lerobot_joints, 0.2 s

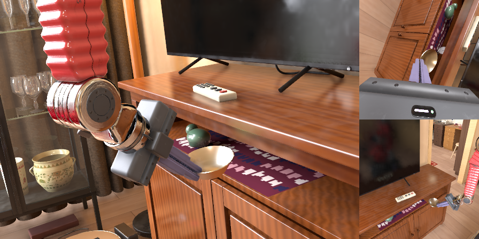R joints 90 39 143 -22 -50 -90, 98 -499 719, 28 -69 -66, 23 -62 75, 3. Camera -525 -195 1003, 88 -41 -25, -45 -89 -11
{"j1.pos": 89.9, "j2.pos": 39.1, "j3.pos": 142.7, "j4.pos": -21.6, "j5.pos": -50.2, "j6.pos": -89.6, "grip.pos": 2}

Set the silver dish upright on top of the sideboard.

{"j1.pos": 89.1, "j2.pos": 27.8, "j3.pos": 143.4, "j4.pos": -28.9, "j5.pos": -35.9, "j6.pos": -82.1, "grip.pos": 0}
